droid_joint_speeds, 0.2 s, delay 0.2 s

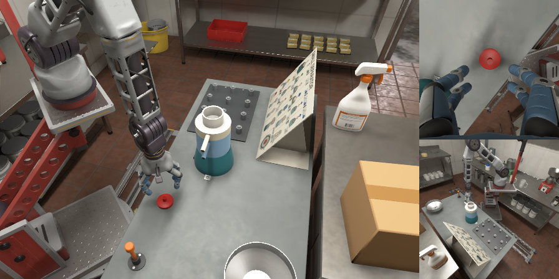R joints 73 47 128 -1 4 126, 317 -392 859, 0 0 -100, -95 32 0, 70, tips 19 -43 146, 18 43 146, -18 43 147, -18 -43 146. Torso joints 544. Base. Camera 153 -955 1625, 37 60 -71, 83 -55 -3

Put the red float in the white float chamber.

[0.00, 0.00, 0.00, 0.00, 0.00, 0.00, 0.44, 0.000, 0.000, 0.000, 0.000, 0.000, 0.000, 0.000, 0.000, 0.000, 0.000, 0.000, 0.000, 0.000, 0.000, 0.000, 0.00]
